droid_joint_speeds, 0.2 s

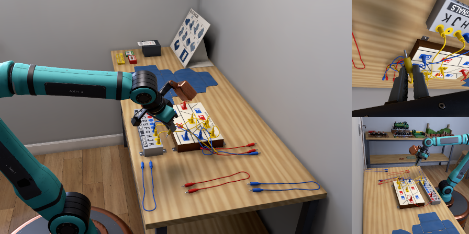R joints 19 -30 127 21 59 -45, 447 -58 963, 49 16 -86, -32 95 -1, 11. Camera 20 -981 1604, 37 78 -51, 90 -43 1

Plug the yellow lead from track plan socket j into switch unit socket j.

[-0.65, -0.20, 0.15, -0.71, -0.51, 1.43, 1.00]
